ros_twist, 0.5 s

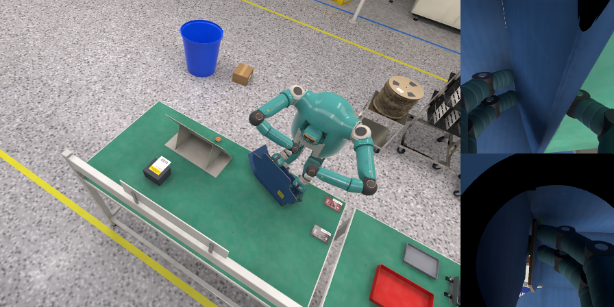R 474 -106 32, 74 -31 -59, 31 95 -11, 0, tips 0 -9 145, 12 6 145, -12 5 146. L 526 130 34, 46 -5 -89, 21 97 6, 35, tips 0 24 145, 12 -30 147, -12 -26 146. Base. Camera 1404 208 1464, -50 -31 -81, -64 76 10

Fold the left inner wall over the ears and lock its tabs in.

right_twist: {linear: {x: 0.001, y: 0.000, z: 0.001}, angular: {x: 0.00, y: 0.00, z: 0.00}}
right_gripper: {position: 0.000}
right_thumb: {thumb_x: 0.000, thumb_y: 0.000, thumb_z: 0.000}
right_index: {index_x: 0.000, index_y: 0.000, index_z: 0.000}
right_middle: {middle_x: 0.000, middle_y: 0.000, middle_z: 0.000}
left_twist: {linear: {x: 0.002, y: -0.007, z: 0.000}, angular: {x: 0.16, y: 0.60, z: 0.04}}
left_gripper: {position: 0.032}
left_thumb: {thumb_x: 0.000, thumb_y: 0.000, thumb_z: 0.000}
left_index: {index_x: 0.000, index_y: 0.014, index_z: 0.000}
left_middle: {middle_x: 0.000, middle_y: 0.000, middle_z: 0.000}
cmd_vel: {linear: {x: 0.000, y: 0.000}, angular: {z: 0.000}}
